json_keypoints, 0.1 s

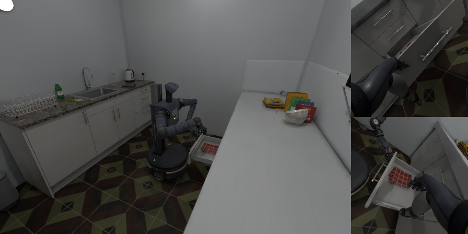R 474 -183 743, 0 0 -100, 18 98 0, 70, tips 15 4 124, 21 89 126, 4 89 126, -13 90 122, -27 88 109. L 300 212 471, 31 -14 -94, -85 39 -35, 96, tips 15 12 123, 21 -102 125, 4 -107 126, -13 -107 122, -28 -104 102. Base. Camera 842 -1463 1525, -40 82 -41, 90 44 -1
{"right": {"points": [473.6, -182.8, 863.2, 465.5, -227.3, 743.3, 482.0, -138.9, 743.0], "thumb": [15.0, 4.0, 124.3], "index": [21.0, 89.1, 125.7], "middle": [3.9, 88.9, 125.5], "ring": [-12.5, 89.9, 121.6], "little": [-26.7, 88.1, 109.4]}, "left": {"points": [261.9, 228.9, 583.8, 250.1, 234.3, 451.1, 349.2, 189.1, 491.2], "thumb": [15.0, 12.1, 123.0], "index": [20.7, -101.7, 125.5], "middle": [3.6, -106.6, 125.7], "ring": [-12.6, -106.9, 121.6], "little": [-28.2, -104.5, 102.2]}, "base": [0.0, 0.0, 0.000]}

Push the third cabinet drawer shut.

{"right": {"points": [473.8, -182.7, 863.1, 465.7, -227.2, 743.3, 482.1, -139.1, 743.0], "thumb": [15.1, 4.1, 124.3], "index": [21.0, 89.3, 125.7], "middle": [3.9, 89.1, 125.6], "ring": [-12.4, 90.1, 121.4], "little": [-27.5, 91.7, 108.0]}, "left": {"points": [271.7, 227.1, 582.1, 261.5, 230.6, 449.2, 361.5, 189.3, 491.1], "thumb": [15.0, 12.1, 123.1], "index": [20.8, -105.3, 124.4], "middle": [3.7, -106.8, 125.7], "ring": [-12.6, -107.2, 121.8], "little": [-27.7, -104.2, 102.1]}, "base": [0.1, 0.0, 0.000]}
